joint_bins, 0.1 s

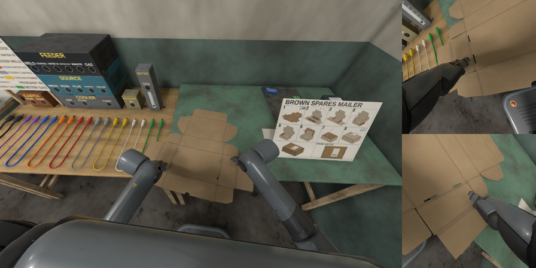R joints -1 25 -32 117 14 -90 26, 409 -159 815, -40 -10 -91, 89 19 -41, 26, tips 59 103 74, 33 140 100, 6 151 103, -22 144 97. L joints -25 21 -20 130 5 -89 34, 325 236 816, -40 -9 -91, -89 -20 41, 29, tips 59 -103 74, 33 -143 97, 6 -153 101, -22 -144 97. Torso joints 715. Base. Camera 123 8 1462, 60 7 -80, 12 -99 0

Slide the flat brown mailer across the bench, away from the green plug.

128 129 128 128 130 129 125 67 128 128 128 128 128 128 128 128 128 128 128 128 124 127 126 130 124 128 131 73 128 128 128 128 128 128 128 128 128 128 128 128 128 128 128 128
